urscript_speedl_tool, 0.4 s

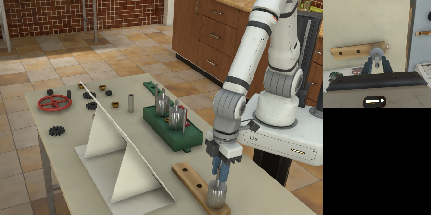R 189 644 829, 0 100 0, 42 0 -91, 28. Base. Camera 776, 2 47 89, 100 -4 0

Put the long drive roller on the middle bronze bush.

speedl(in_tool([0.001, -0.002, 0.001, 0.00, 0.00, 0.00]), a=5)
rq_move(255)
set_base([0.000, 0.000, 0.000])
